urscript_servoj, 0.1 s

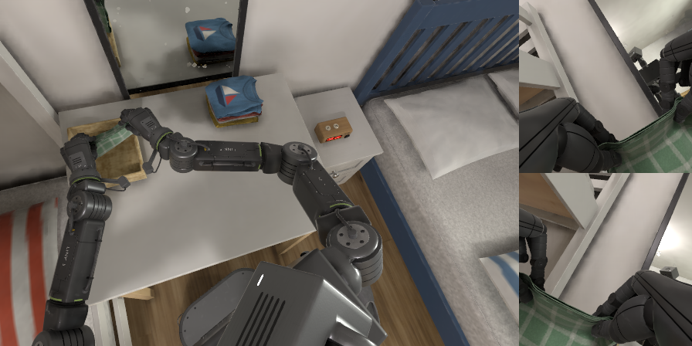R joints 53 27 -67 92 -19 -44 91, 674 -26 990, 69 32 -65, 69 -2 72, 0, tips 12 32 106, 20 41 105, 6 43 106, -8 36 47, -18 35 43. L joints 41 27 -47 93 -9 -32 68, 675 67 987, 66 -36 -65, -69 3 -72, 0, tips 13 -29 106, 21 -39 105, 6 -38 105, -9 -36 47, -18 -35 43. Torso joints 723. Base. Camera 165 56 1748, 22 -35 -91, -61 -78 15
servoj([0.9333, 0.4656, -1.1609, 1.6085, -0.3368, -0.7693, 1.5872]) # right
rq_move(255) # right
set_thumb([0.012, 0.032, 0.106]) # right
set_index([0.020, 0.041, 0.105]) # right
set_middle([0.006, 0.043, 0.106]) # right
set_ring([-0.008, 0.036, 0.047]) # right
set_little([-0.018, 0.035, 0.043]) # right
servoj([0.7192, 0.4708, -0.8254, 1.6307, -0.1620, -0.5653, 1.1894]) # left
rq_move(255) # left
set_thumb([0.013, -0.029, 0.106]) # left
set_index([0.021, -0.039, 0.105]) # left
set_middle([0.006, -0.038, 0.105]) # left
set_ring([-0.009, -0.036, 0.047]) # left
set_little([-0.018, -0.035, 0.043]) # left
set_torso([0.723])
set_base([0.000, 0.000, 0.0000])

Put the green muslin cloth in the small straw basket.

servoj([0.9348, 0.4554, -1.1604, 1.6007, -0.3389, -0.7796, 1.5862]) # right
rq_move(254) # right
set_thumb([0.015, 0.053, 0.098]) # right
set_index([0.017, 0.034, 0.103]) # right
set_middle([0.004, 0.033, 0.101]) # right
servoj([0.7300, 0.4762, -0.8313, 1.6170, -0.1458, -0.5480, 1.1861]) # left
set_thumb([0.014, -0.049, 0.099]) # left
set_index([0.017, -0.032, 0.101]) # left
set_middle([0.004, -0.031, 0.101]) # left
set_little([-0.018, -0.034, 0.043]) # left
set_base([0.000, 0.000, 0.0001])
